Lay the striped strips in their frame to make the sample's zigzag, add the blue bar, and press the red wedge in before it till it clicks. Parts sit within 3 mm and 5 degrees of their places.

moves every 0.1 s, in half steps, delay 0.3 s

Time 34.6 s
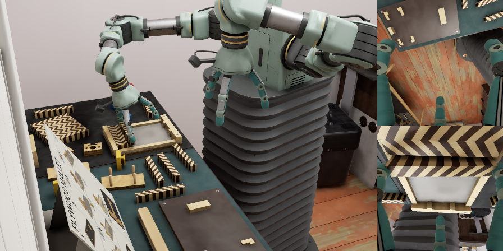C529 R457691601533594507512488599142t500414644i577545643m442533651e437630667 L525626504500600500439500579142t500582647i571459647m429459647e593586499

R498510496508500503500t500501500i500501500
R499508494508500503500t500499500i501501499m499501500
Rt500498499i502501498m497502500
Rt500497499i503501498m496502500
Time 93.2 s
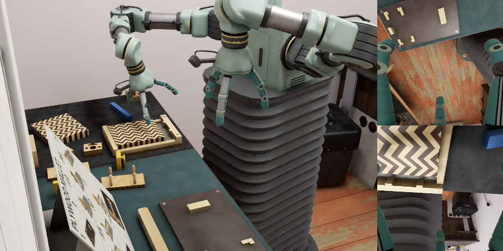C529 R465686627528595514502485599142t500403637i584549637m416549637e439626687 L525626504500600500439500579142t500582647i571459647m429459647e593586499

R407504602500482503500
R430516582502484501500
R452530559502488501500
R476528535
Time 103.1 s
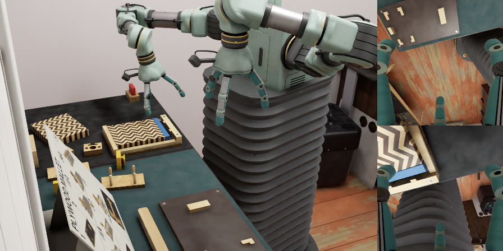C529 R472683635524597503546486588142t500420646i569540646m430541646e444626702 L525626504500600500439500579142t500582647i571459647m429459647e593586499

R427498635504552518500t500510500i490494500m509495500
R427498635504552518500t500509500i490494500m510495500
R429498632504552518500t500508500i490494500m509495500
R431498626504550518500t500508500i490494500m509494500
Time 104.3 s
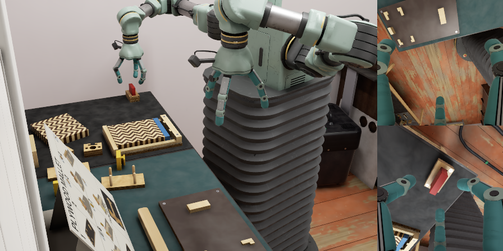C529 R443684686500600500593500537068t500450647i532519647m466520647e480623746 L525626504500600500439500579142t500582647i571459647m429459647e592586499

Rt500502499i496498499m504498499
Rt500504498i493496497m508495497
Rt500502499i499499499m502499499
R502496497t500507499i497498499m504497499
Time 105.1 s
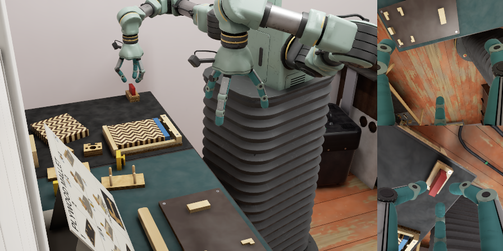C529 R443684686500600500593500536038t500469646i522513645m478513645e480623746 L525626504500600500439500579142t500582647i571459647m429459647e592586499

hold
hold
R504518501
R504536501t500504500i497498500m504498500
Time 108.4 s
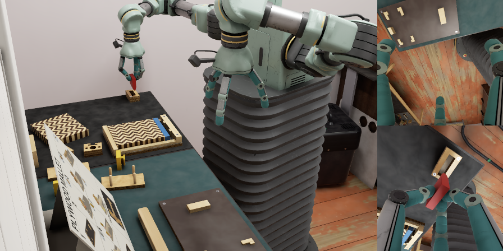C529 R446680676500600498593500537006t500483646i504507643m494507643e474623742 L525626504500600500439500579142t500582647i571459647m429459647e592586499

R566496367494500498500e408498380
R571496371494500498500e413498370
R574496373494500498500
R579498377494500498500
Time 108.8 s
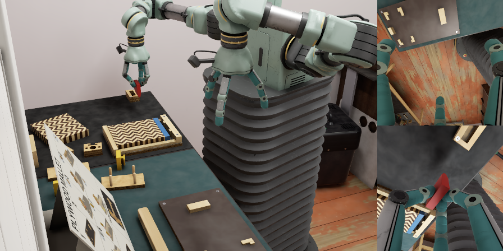C529 R453678656501600496593500537006t500483646i504507643m494507643e459624728 L525626504500600500439500579142t500582647i571459647m429459647e592586499

R583498378492500497500
R585498382
R586502387492500497500
R582506396
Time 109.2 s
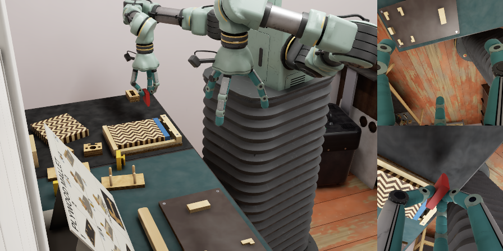C529 R463678636502600493593501537006t500483646i504507643m494507643e446624708 L525626504500600500439500579142t500582647i571459647m429459647e593586499

R565520421494502498500
R543530450
R524528475
hold
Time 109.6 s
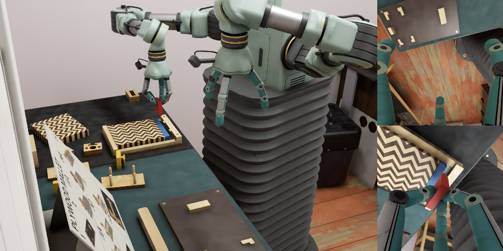C529 R475679618503599490593501537006t500483646i504507643m494507643e438626684 L525626504500600500439500579142t500582647i571459647m429459647e593585499

hold
hold
hold
hold
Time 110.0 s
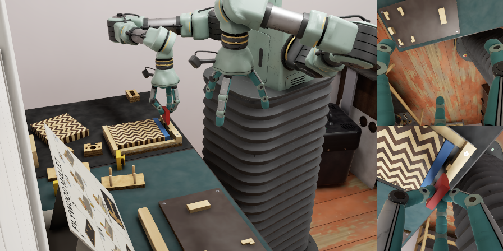C529 R481683611504599489593501537006t500483646i504507643m494507643e438630674 L525626504500600500439500579142t500582647i571459647m429459647e593586499

hold
R500498503
R499498504
hold
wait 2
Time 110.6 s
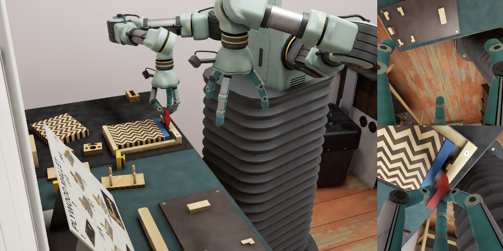C529 R481683611504599489593501537006t500483646i504507643m494507643e438631674 L525626504500600500439500579142t500582647i571459647m429459647e593586499

hold
R502510504497496500500
R504522505494494501500
R501522508
R500516510499496502500
R499510504508496503500
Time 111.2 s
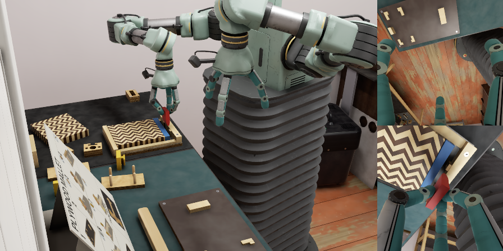C529 R481683611504599488593501537006t500483646i504507643m494507643e438631674 L525626504500600500439500579142t500582647i571459647m429459647e593586499

R502510497517498508500
R504514491520498507500
R503516490518500509500
R502518494
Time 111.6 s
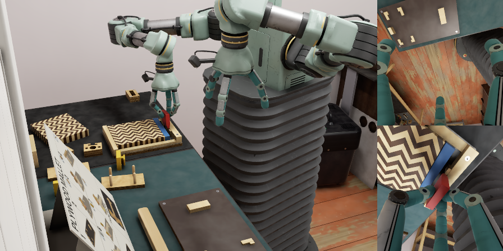C529 R480687612503599487592502539006t500483646i504507643m494507643e438633676 L525626504500600500439500579142t500582647i571459647m429459647e593586499

R502518497
hold
hold
hold
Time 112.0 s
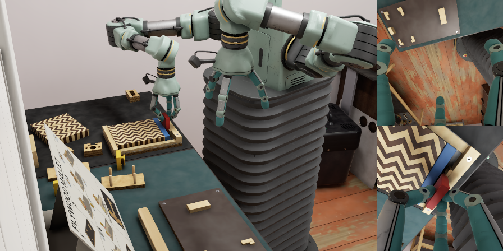C529 R481689611500600497592501540006t500483646i503507643m494507643e438632668 L525626504500600500439500579142t500582647i571459647m429459647e593586499

hold
hold
R500502503
R500506503
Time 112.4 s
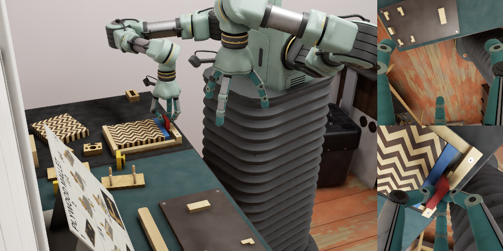C529 R481691611499600498592502540006t500483646i504507643m494507643e438633666 L525626504500600500439500579142t500582647i571459647m429459647e593586499

R500510503
R502510501
R502512501
R502514501501500498500
R500516503
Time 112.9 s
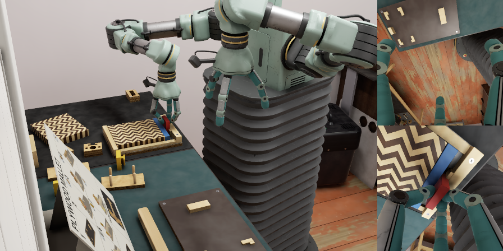C529 R481692611499600498592502540006t500483646i503507643m494507643e438633667 L525626504500600500439500579142t500582647i571459647m429459647e593586499

R500514503
hold
hold
R500506503500500500500
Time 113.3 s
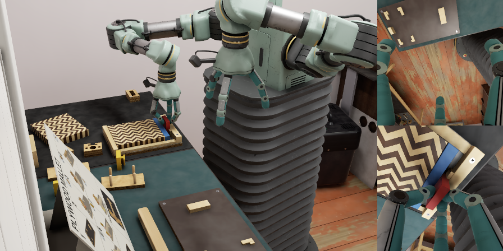C529 R481692610499600498592502540006t500484645i503507643m494507643e438634667 L525626504500600500439500579142t500582647i571459647m429459647e593586499

R500500503
R500496503
R500492503
Ri471478468
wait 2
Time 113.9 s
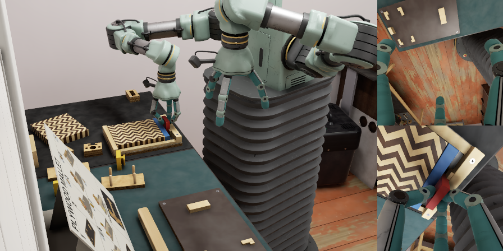C529 R481692610499600498592502540006t500484645i503507643m494507643e438634667 L525626504500600500439500579142t500582647i571459647m429459647e593586499

Rt500525486i476482478m523484480
R502496501t500509496i491493494m509494494
Rt500499500i501500500m499500500
Rt500498500i502501500m499501500
R500498503t500497500i502501500m498501500
R500496503t500497499i503501499m497501499
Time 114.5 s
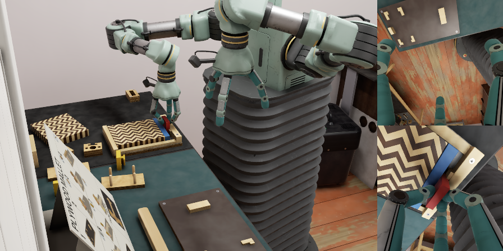C529 R481692610499600498592502540008t500483646i504508644m493508643e438633667 L525626504500600500439500579142t500582647i571459647m429459647e593585499

R500476503t500488500i518507501m487506502
R500452503t500496500i515504501m491502502
R499418504t500490501i518506502m486505503
R494394508t500485501i517507502m483508502
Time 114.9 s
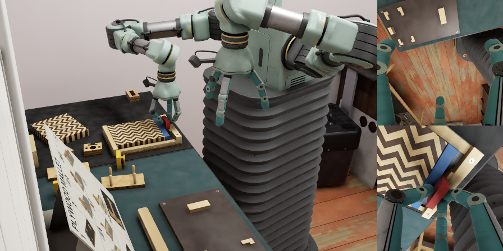C529 R481692611499600498592502540015t500479646i507510644m490509643e438633667 L525626504500600500439500579142t500582647i571459647m429459647e593586499

R476380522t500484500i515508501m483509501
R456384537t500491500m488507500
R433404555t500497500i506503500
R419430567m497501500
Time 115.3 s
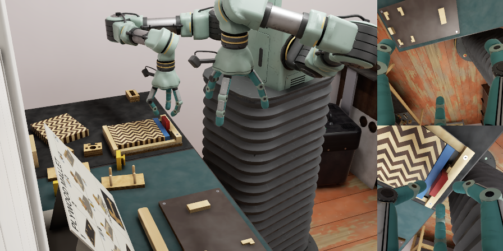C529 R480680611499600498592502540053t500463647i529517646m472517647e437627667 L525626504500600500439500579142t500582647i571459647m429459647e593586499

R418458568
R429478559
R451490541
hold
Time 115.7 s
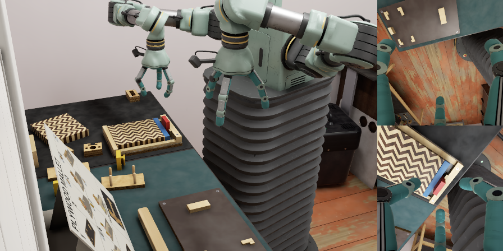C529 R470666619499600498592502540069t500457647i537522646m464521647e438617679 L525626504500600500439500579142t500582647i571459647m429459647e593586499

hold
hold
hold
hold
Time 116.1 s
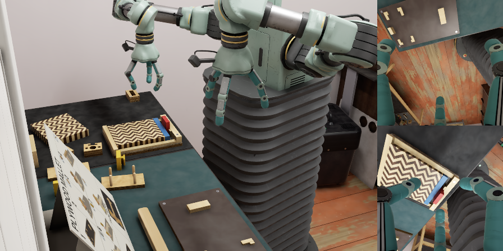C529 R462664625500600498592501540069t500457647i537522646m463521647e441615692 L525626504500600500439500579142t500582647i571459647m429459647e593586499

hold
hold
hold
hold
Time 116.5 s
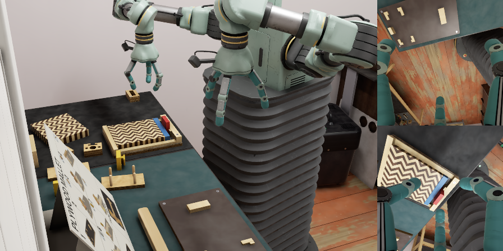C529 R462664625499600498592502540069t500457647i537522646m463521647e441615692 L525626504500600500439500579142t500582647i571459647m429459647e593586499

hold
hold
hold
hold
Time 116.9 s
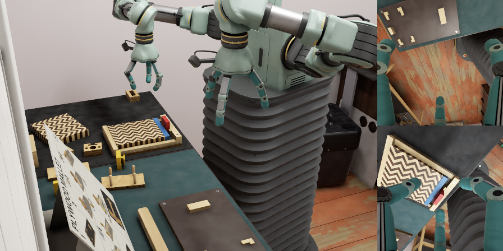C529 R462664625499600498592502540069t500457647i537522646m463521647e441615692 L525626504500600500439500579142t500582647i571459647m429459647e593586499

done
